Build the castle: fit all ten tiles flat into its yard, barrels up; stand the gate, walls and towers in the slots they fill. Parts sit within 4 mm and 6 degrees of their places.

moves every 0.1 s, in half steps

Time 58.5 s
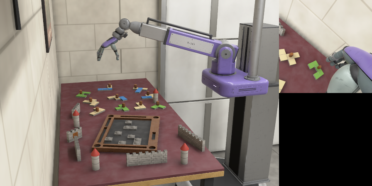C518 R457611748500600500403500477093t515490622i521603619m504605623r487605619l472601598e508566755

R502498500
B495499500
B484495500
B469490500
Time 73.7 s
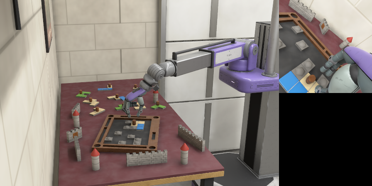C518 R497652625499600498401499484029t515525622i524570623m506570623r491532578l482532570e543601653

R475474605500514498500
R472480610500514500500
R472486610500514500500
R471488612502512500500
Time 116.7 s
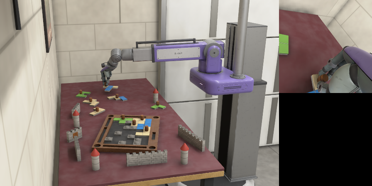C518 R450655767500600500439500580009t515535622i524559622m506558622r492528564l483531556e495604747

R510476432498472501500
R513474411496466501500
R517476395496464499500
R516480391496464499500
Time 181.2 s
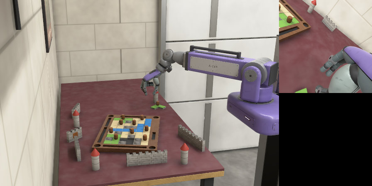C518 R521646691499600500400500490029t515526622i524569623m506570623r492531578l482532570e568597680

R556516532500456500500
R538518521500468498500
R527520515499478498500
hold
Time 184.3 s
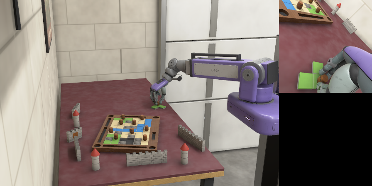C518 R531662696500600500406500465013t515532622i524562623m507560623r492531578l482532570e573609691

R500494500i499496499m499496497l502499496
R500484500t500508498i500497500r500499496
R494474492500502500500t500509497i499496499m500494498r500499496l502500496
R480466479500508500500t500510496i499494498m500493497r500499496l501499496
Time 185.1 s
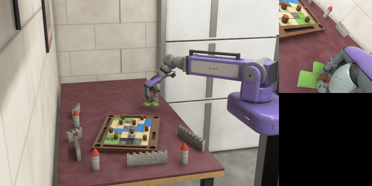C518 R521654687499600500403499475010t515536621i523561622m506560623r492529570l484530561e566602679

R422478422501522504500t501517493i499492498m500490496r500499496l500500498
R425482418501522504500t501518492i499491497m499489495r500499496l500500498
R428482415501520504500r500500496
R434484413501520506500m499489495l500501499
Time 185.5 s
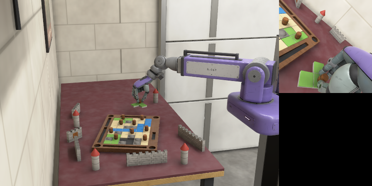C518 R504650669497600502400497492009t515536621i524560622m506560623r492528566l483530557e555600663

R438484407501520506500t501517493i498492498
R443484404501520506500
R447486401501520504500r499501498
R456488399501520504500
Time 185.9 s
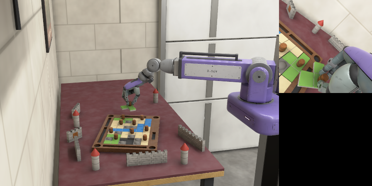C518 R493647652494600503400494505009t515536621i523560622m506560623r492528565l483531557e547598644

R465488395501522504500
R474490393501522504500
R485490392501522504500
R495492390499522504500
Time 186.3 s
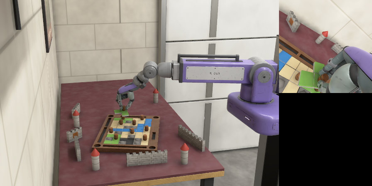C518 R486645628492600506403491522009t515536621i523560622m506560623r492529564l483531556e542597622

R504494388499522504500
R512498390501522504500
R520500392501522504500
R525502393501524502500
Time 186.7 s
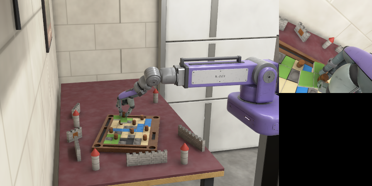C518 R487644605490599508408488537009t515536621i523560622m506560623r492529564l483531556e544598600

R529508396501524502500
R530514398501526502500
R527524414501524502500
R519532439502518500500
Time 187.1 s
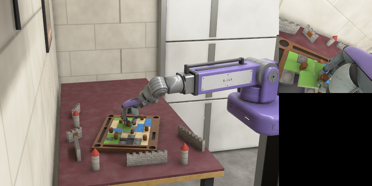C518 R493646587490599511415486550009t515536621i523560622m506560623r492529564l483531556e547601578

R513536464500512500500
R507530487
R502520499t500516493
hold
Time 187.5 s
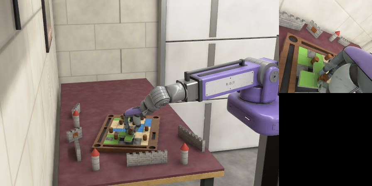C518 R495654580490599512419485557009t515536621i523560622m506560623r492529564l483531556e547606573

hold
hold
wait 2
R501498504
hold
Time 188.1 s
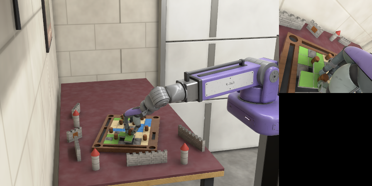C518 R495654580490599512419485556009t515536621i523560622m506560623r492529564l483531556e547606573

hold
hold
R504500501503492505500
R504502501504484507500
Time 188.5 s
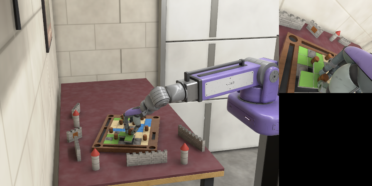C518 R495654581490599512419485556009t515536621i523560622m506560623r492529564l483531556e548606573

R504504501503486507500
R501506502
R501508502
R502506500
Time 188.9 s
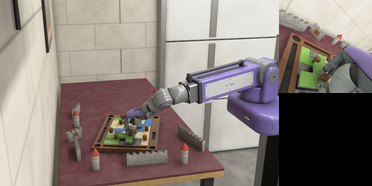C518 R495655581486598513415481550009t515536621i523560622m506560623r492529564l483531556e550608575

R505504497
R505500495
R505500497498500500500
R502500500497500497500
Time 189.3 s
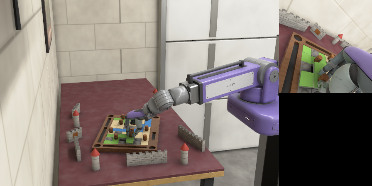C518 R496656580486598513415481550009t515536621i523560622m506560623r492529564l483531556e551609574

R500504502493500494500
R499508504490500491500t500515494i499491498
R497510503488500491500
R497510503488500491500
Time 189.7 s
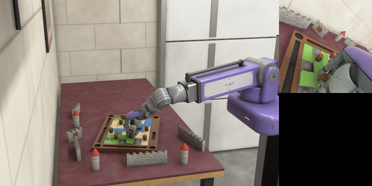C518 R495657580490599507415488551008t514537621i524560622m506560623r492529564l483531556e549608576

R499510504490500491500
R499510504491500494500
hold
R500504502499500498500
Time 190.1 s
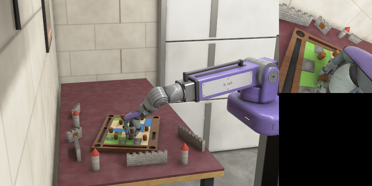C518 R495659581494600501414495551008t514536621i524559622m506560623r492529564l483531556e547608579

hold
hold
hold
Rt500508497i499496499m500494497r500500499
R501498502t499500500i500499500m500499500r500500501
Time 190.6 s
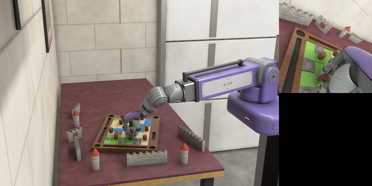C518 R495659581495600501414495551009t514536621i524559622m506560623r492529564l483531556e546608579

Rt500499500i500501500m500501500r499500500
Rm500501500r500500499
Rt500500499i500501500r500500499
Rt500499500i500501500m500501500
Rt500495500i500505501m500505500r500500501l500500501
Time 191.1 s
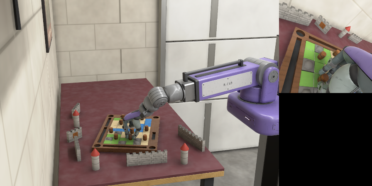C518 R495659581495600501414495551013t514534621i524562623m506562623r492529565l483531557e546608579

Rt500493501i500511501m500508500r500500503l499501504
Ri499508500r500499506l500500505
Ri500503500m501502500r499502509l500500509
Rt501499500l500500506
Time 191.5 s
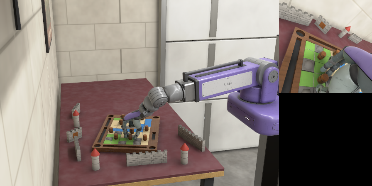C518 R495659581495600501414495551026t514528622i524570623m506569623r492529572l482531564e546608579

R502496500t501498500r500502505l500500506
R502484500t501497500i500500499m500501500r500501503l500501506
R498470501t500498500i500501500r500501503l500501504
R485454505
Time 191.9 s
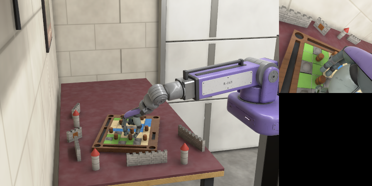C518 R495656581495600501414495551029t515526622i524569623m506569623r491531578l482532569e546606579

R465444508500502500500l500501502
R433448515499506498500
R403460520499508498500
R385472524500508498500
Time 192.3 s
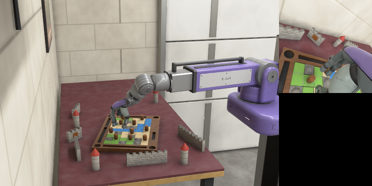C518 R479646584497600501416497555029t515526622i524570623m506570623r491532578l482532570e533598579

R383478524500508498500
R383484524500508500500
R383490524500508500500
R383496524500508500500
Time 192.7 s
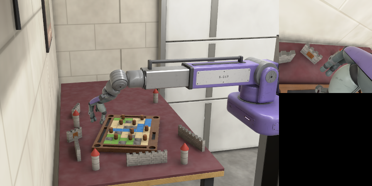C518 R456644588499600501420499559029t515526622i524570623m506570623r491532578l482532570e508594581

R385500524498508500500
R394508522498508500500
R411516518500506500500
R437522514500506500500
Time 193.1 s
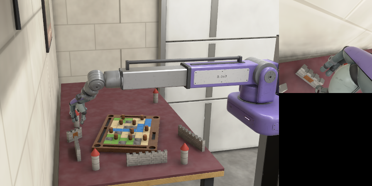C518 R437645592501600501422500563029t515526622i524570623m506570623r491532578l482532570e485595583

R459526509
R482518506
R495506503
hold
hold
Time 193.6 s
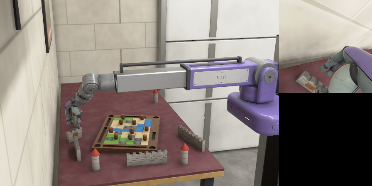C518 R431649593500600500423500564029t515526622i524570623m506570623r491532578l482532570e479598583

hold
R502512500
R502526500
R502530500
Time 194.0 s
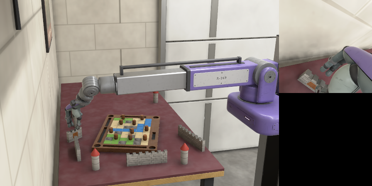C518 R431653593501600500423500564029t515526622i524570623m506570623r491532578l482532570e479601583

R501526502
R501524502
R501526502t500501500i500496500m500498500
R502520500t500505500i500492499m500495500
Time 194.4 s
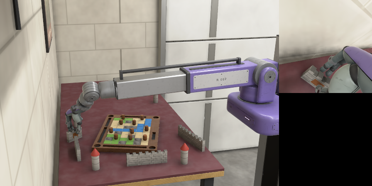C518 R431658593500600500423500564027t515526622i524568623m506569623r491532578l482532570e479606583

R502514500m500495500
R501508502i500493499m500495500
R501504502t500504500m500495500
Rm500495500
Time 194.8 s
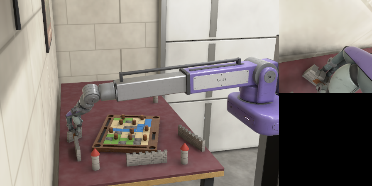C518 R431660593500600500423500564016t515531622i524561622m506563623r491532578l482532570e479608583

Rt500504500m500495500
Rt500504500i499498500m500495500
Rt500499500m500499500
Rt500499500i500497500
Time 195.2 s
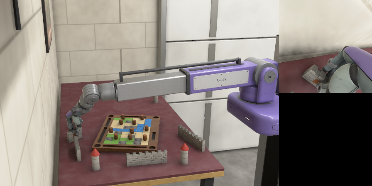C518 R431660593500600500423500564012t515532622i524559622m506559623r491532578l482532570e479608583

Rt500506498i499500500m500496498
Rt501515495i499497499m499492497r500499496l501499498
R501492502t502522491i498494498m499489495l502499496
R501478502t502521491i499491497m499489495r500499496
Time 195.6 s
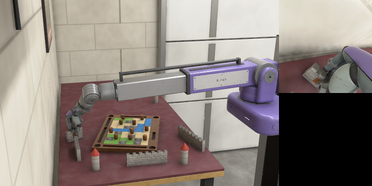C518 R431660593500600500423500564009t515535621i523560622m506558623r491531576l482532568e479608583

R502460500t502520492i499490497m500488495r500499496l502500496
R502442500r500499496l501499496
R502434500t501519492r500499496l501499496
R501436502m498488494r500499496l501499496
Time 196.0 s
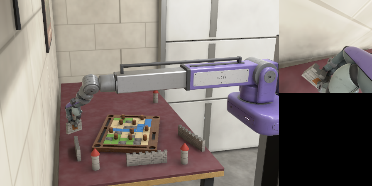C518 R431648593500600500423500564009t516535621i524559622m508558623r492530572l483530563e480599583

R501450502r500499496l501500496
hold
Rr500499496l500500498
R502498500
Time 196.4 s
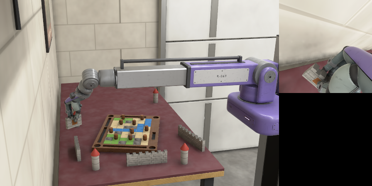C518 R431644593500600500423500564009t515535621i524559622m506558623r492529568l483530559e479594583

Rr500500496l500501498
hold
hold
Rr500500497 B497500500
B489499500
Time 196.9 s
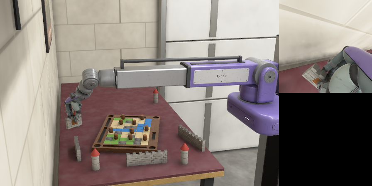C518 R431644593500600500423500564009t515535621i524559622m506558623r492529565l483531557e480594583

B478497500
B467495500
B457493499
B448492499
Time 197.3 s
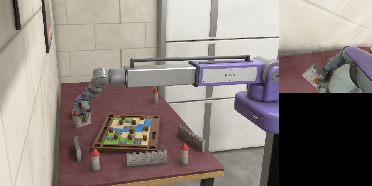C518 R444644598500600501423500564009t515535621i524559622m506558623r492529565l483531556e493594588

B442491499
B438490500
B435489500
B436490499
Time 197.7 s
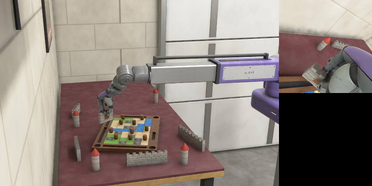C518 R469644608500600500423500564009t515535621i524559622m506558623r492529565l483531556e517594599

B436490499
B442491499
Rt501518493 B448492499
B457493500
